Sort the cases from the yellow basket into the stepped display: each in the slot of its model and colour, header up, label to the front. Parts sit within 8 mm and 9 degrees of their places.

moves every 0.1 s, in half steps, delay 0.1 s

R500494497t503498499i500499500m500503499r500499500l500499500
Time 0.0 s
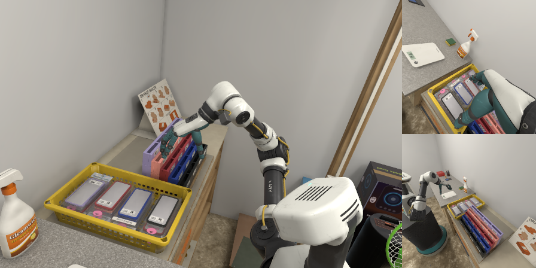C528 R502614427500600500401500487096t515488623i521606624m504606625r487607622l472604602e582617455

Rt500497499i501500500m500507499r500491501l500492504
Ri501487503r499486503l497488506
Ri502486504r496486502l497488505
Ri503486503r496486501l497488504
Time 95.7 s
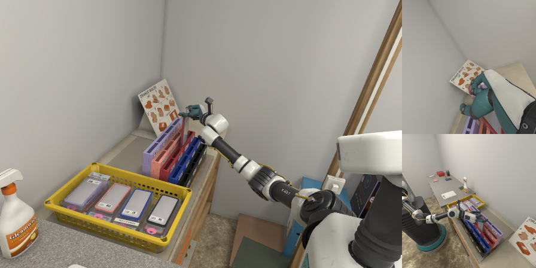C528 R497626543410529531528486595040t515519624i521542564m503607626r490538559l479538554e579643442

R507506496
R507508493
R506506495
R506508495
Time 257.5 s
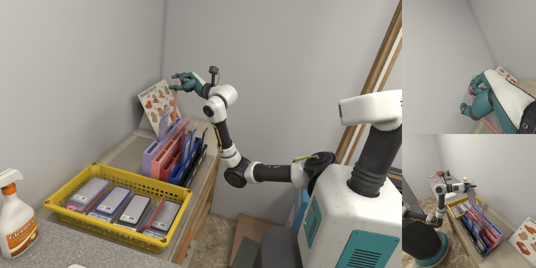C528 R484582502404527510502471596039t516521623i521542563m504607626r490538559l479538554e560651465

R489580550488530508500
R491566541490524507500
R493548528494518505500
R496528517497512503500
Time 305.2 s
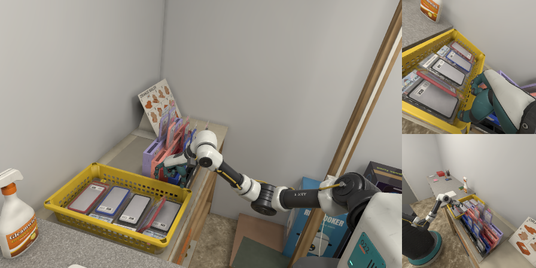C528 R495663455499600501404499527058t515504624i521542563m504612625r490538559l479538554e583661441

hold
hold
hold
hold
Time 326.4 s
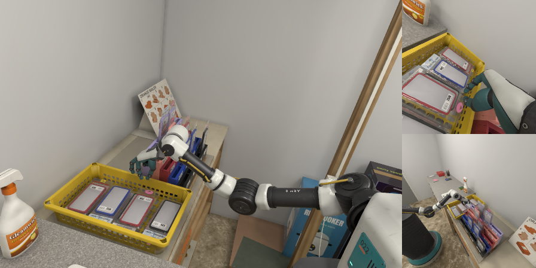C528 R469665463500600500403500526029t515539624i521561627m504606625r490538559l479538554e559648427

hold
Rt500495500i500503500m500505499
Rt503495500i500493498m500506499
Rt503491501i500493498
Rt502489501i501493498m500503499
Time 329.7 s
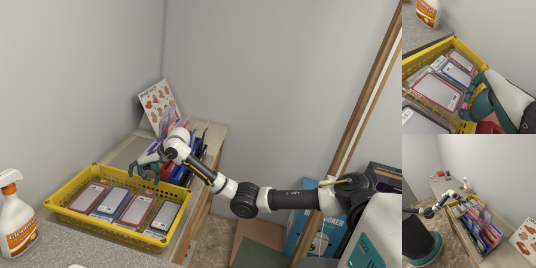C528 R471665456500600500402500518050t515508624i520533607m504613625r490538559l479538554e561651426

R522496440500478500500
R518496449500480500500i500499496
R514496461500486500500i500499496
R508498479499492499500i500499496
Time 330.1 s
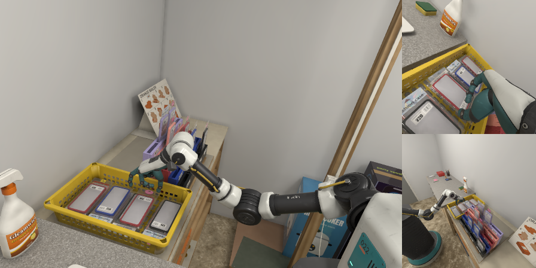C528 R474665445499600500400499504049t515508624i519531602m504613625r490538559l479538554e564656424

R505498490i500499496
R503496497i500499496
Ri500499496
Ri500499496
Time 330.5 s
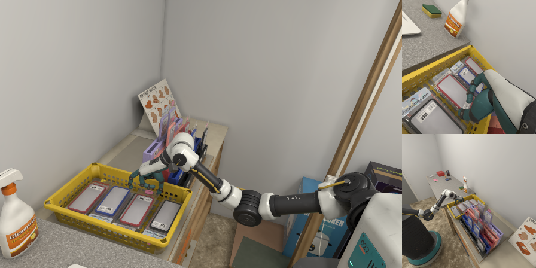C528 R475665443500600500400500502048t515508624i519530597m504613625r490538559l479538554e564657424

Ri500499496
Ri500500496 B501500499
Ri500500496 B506503493
Ri500500496 B515509482
Ri500500496 B526515470
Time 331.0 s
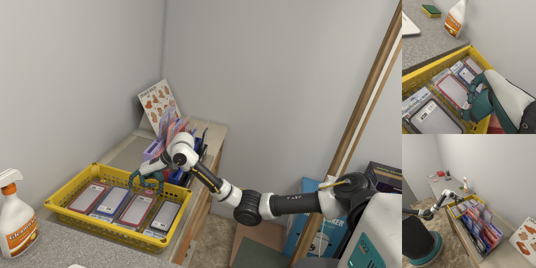C528 R475665444500600500400500502048t515508624i519529591m504613625r490538559l479538554e564657424

Ri500500496 B535519460
Ri500500496 B541522453
Ri500501496 B543523450
Ri500501496 B541522452
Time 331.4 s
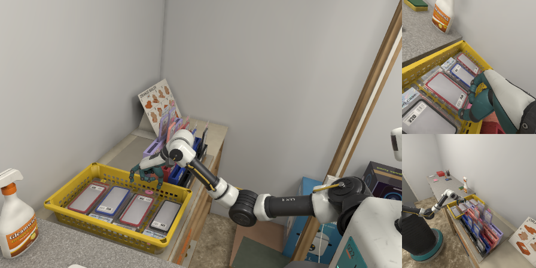C528 R473665452500600500401500513048t515508624i519529586m504613625r490538559l479538554e559657423

Ri500501497 B535519459
Ri500501496 B526514469
B515508481
Ri500501496
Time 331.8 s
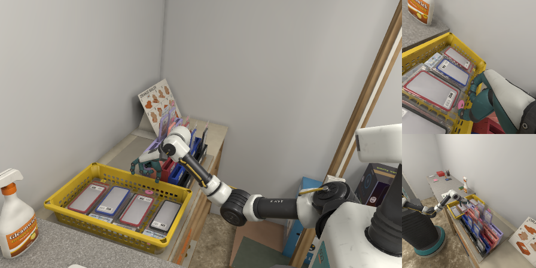C528 R471665462500600500403500525048t515508624i519530582m504613625r490538559l479538554e554657423

Ri500501496
hold
Ri500502497
Ri501502497
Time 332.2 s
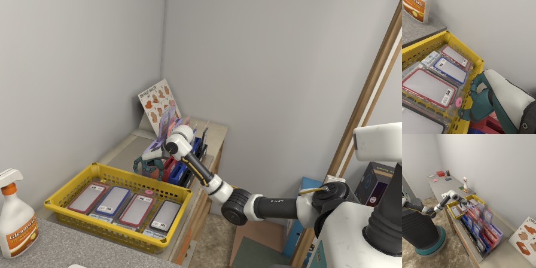C528 R473665464500600500404500526049t515508624i519532577m504613625r490538559l479538554e554657424

Ri501502497
Ri501502497
Ri500502497
Ri500502497
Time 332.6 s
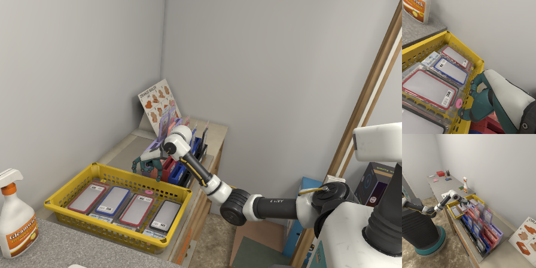C528 R472665464500600500403500526050t515508624i520534573m504613625r490538559l479538554e554657423

Ri500502497
hold
R506508500504496499500i500501498
R511522506509490498500i500502498
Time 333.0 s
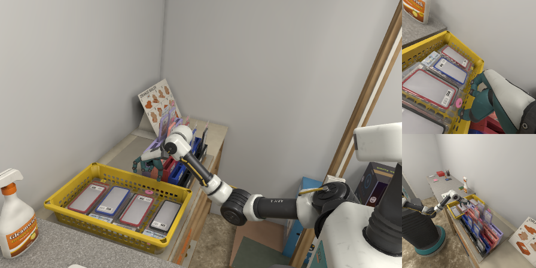C528 R472665464500600500403500526052t515508624i520537569m504613625r490538559l479538554e554657423

R516548512514484495500
R516566512519480494500i500502498
R514574506517482495500i500502498
R507564502511490498500
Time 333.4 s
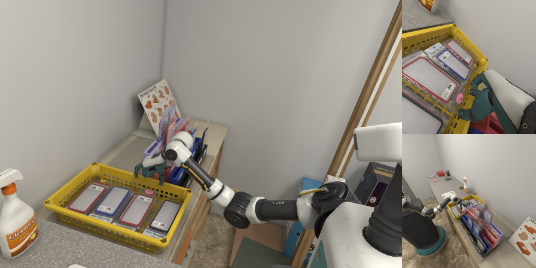C528 R474674467503600509401501516053t515508624i520539567m504613625r490538559l479538554e558661423

R504552499i501502498
R501538499
R502528496500498500500
R502520496i500501499
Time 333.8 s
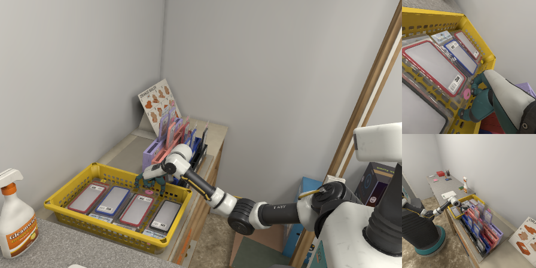C528 R475686468503599514401502512054t515508624i521541564m504613625r490538559l479538554e561665421

R502514496
R500508497
hold
hold
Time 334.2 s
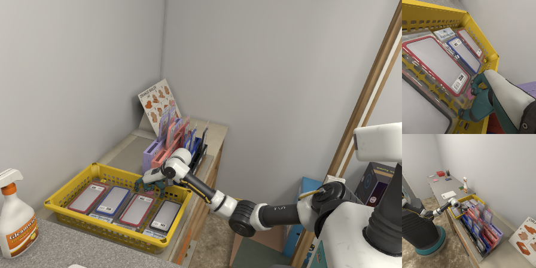C528 R475690467503599514401502511055t515508624i521542563m504613624r490538559l479538554e562666420

Rm501499500
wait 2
Rt500508500m501493501
Rm500490502
hold
